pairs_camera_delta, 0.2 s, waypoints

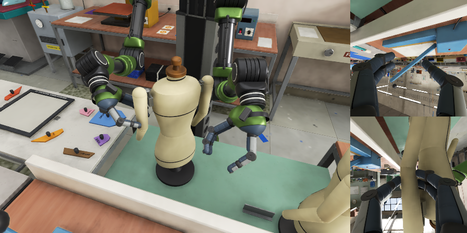R -105 10 627, 80 59 11, 34 -60 72, 25, tips 0 -21 144, 12 21 146, -12 21 146. L 112 101 510, -57 82 4, 67 49 -56, 55, tips 0 37 145, 12 -36 146, -12 -36 146. Base. Camera 742, 1 -76 -65

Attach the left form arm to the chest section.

R: position x=+0 y=+6 z=+5 grip=-15 thumb thumb_x=+0 thumb_y=+29 thumb_z=-14 index index_x=+0 index_y=-26 index_z=-10 middle middle_x=+0 middle_y=-27 middle_z=-12 | L: position x=+0 y=+0 z=+0 grip=-1 thumb thumb_x=+0 thumb_y=-1 thumb_z=+0 index index_x=+0 index_y=-1 index_z=+0 middle middle_x=+0 middle_y=+0 middle_z=+0 | base forward=+0 left=+0 turn_left=+0.0
